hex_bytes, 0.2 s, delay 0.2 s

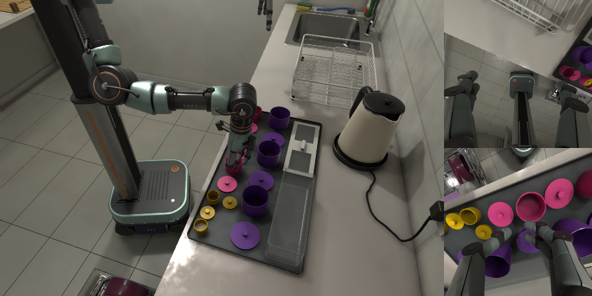R 49 644 542, 0 100 0, 58 0 82, 20, tips 0 -19 146, 12 18 147, -12 17 146. L 169 435 1108, 0 100 0, 6 0 -100, 126, tips 0 75 145, 12 -74 147, -12 -74 147. Base. Camera 726, 0 73 69, 100 0 0

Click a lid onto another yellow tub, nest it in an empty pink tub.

7946777FB8127F26D4D7A800800800800800800800800800800800800800800800000800800800800800800800800800800800800
